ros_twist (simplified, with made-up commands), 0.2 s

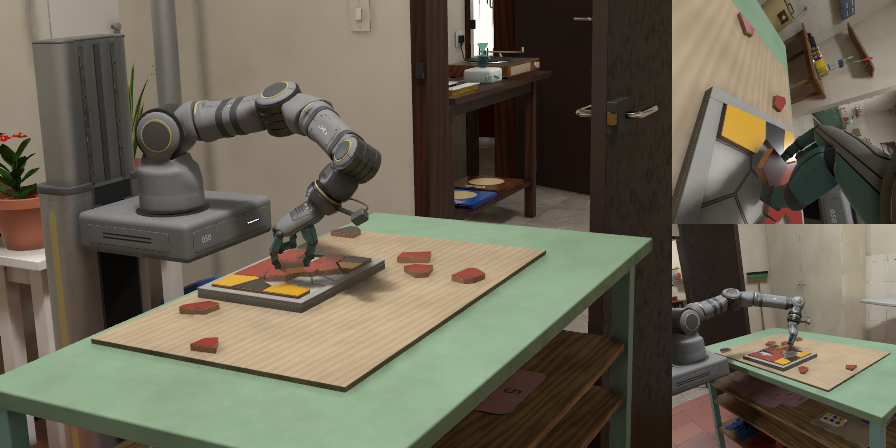R 458 -164 63, -26 22 -94, -70 -71 3, 23, tips 12 14 104, 13 63 105, 6 37 53. Base. Camera 1460 -1630 552, -51 83 -23, 85 52 -4

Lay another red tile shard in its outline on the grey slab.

twist: {linear: {x: -0.001, y: 0.003, z: 0.001}, angular: {x: 0.00, y: 0.00, z: 0.00}}
gripper: {position: 0.008}
thumb: {thumb_x: 0.000, thumb_y: 0.000, thumb_z: 0.000}
index: {index_x: 0.000, index_y: 0.000, index_z: 0.000}
middle: {middle_x: 0.000, middle_y: 0.000, middle_z: 0.000}
cmd_vel: {linear: {x: 0.001, y: 0.131}, angular: {z: 0.00}}
